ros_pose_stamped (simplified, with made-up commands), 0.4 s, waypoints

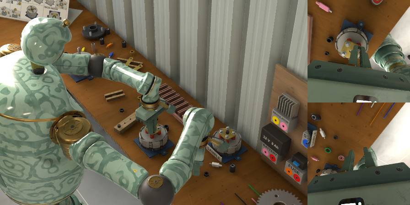R 401 -403 151, -1 0 -100, -71 -71 0, 26. L 415 -121 96, 0 -1 -100, -97 -23 0, 8. Base. Camera -287 -1234 1363, 41 64 -65, 82 -57 -4
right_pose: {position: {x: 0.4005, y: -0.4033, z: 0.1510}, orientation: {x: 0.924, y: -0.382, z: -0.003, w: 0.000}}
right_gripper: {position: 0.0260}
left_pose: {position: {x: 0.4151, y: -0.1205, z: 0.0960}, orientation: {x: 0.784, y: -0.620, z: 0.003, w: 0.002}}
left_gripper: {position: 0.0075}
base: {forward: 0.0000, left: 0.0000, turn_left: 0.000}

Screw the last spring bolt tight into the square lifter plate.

right_pose: {position: {x: 0.4007, y: -0.4031, z: 0.1510}, orientation: {x: 0.924, y: -0.382, z: -0.003, w: 0.001}}
left_pose: {position: {x: 0.4155, y: -0.1207, z: 0.0965}, orientation: {x: 0.780, y: -0.626, z: 0.006, w: 0.000}}
left_gripper: {position: 0.0194}
base: {forward: 0.0000, left: -0.0001, turn_left: 0.000}
